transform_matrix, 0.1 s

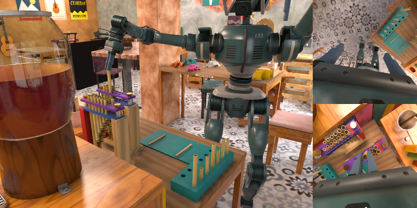R 454 -606 411, 25 -23 -94, -68 -73 0, 14. L 492 162 612, 0 0 -100, 0 -100 0, 110. Base. Camera 1423 -69 615, -90 -28 -34, -29 96 -2
right matrix: 0.688 -0.679 0.255 0.454 -0.638 -0.734 -0.233 -0.606 0.346 -0.002 -0.938 0.411; gripper: 0.014
left matrix: 1.000 0.000 0.000 0.492 0.000 -1.000 0.000 0.162 0.000 0.000 -1.000 0.612; gripper: 0.110
base: 0.000 0.000 0.000

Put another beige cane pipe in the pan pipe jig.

right matrix: 0.688 -0.679 0.255 0.454 -0.638 -0.734 -0.232 -0.606 0.345 -0.003 -0.939 0.366; gripper: 0.011
